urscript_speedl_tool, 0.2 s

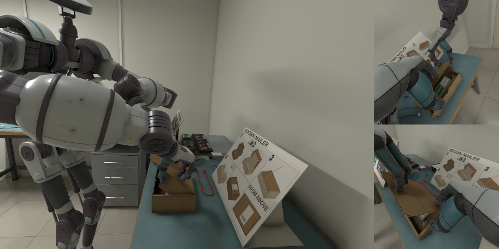R -33 326 583, -21 93 29, 82 1 57, 50, tips 21 23 153, 30 93 154, 6 93 154. L -143 258 699, 0 100 0, -91 0 42, 68, tips 21 -14 153, 30 -103 155, 6 -102 155. Base. Camera 468, 1 23 97, 100 -5 0

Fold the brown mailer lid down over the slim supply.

speedl(in_tool([-0.061, 0.141, -0.047, -0.05, 0.00, 0.04]), a=5) # right
rq_move(126) # right
set_thumb([0.000, -0.011, 0.000]) # right
set_index([0.000, 0.009, 0.000]) # right
set_middle([0.000, 0.011, 0.000]) # right
speedl(in_tool([0.029, 0.054, 0.065, -0.01, 0.00, 0.06]), a=5) # left
rq_move(110) # left
set_thumb([0.000, 0.000, 0.000]) # left
set_index([0.000, 0.000, 0.000]) # left
set_middle([0.000, 0.000, 0.000]) # left
set_base([0.000, 0.000, 0.00])
